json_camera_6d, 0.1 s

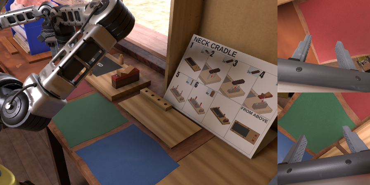R -246 -74 915, -1 83 55, -14 -55 83, 77. L -385 -171 1156, -1 83 56, 18 55 -82, 51. Base. Camera 1517, 1 -83 -56
{"right": {"position": [-0.246, -0.074, 0.915], "rotation": [-0.991, 0.067, -0.120, -0.137, -0.548, 0.825], "gripper": 0.077}, "left": {"position": [-0.385, -0.171, 1.156], "rotation": [0.984, -0.091, 0.151, 0.176, 0.550, -0.817], "gripper": 0.051}, "base": [0.000, 0.000, 0.000]}

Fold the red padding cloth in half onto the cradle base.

{"right": {"position": [-0.253, -0.069, 0.928], "rotation": [-0.998, 0.024, -0.054, -0.059, -0.559, 0.827], "gripper": 0.074}, "left": {"position": [-0.392, -0.167, 1.160], "rotation": [0.942, -0.180, 0.284, 0.336, 0.528, -0.780], "gripper": 0.051}, "base": [0.000, 0.000, 0.000]}
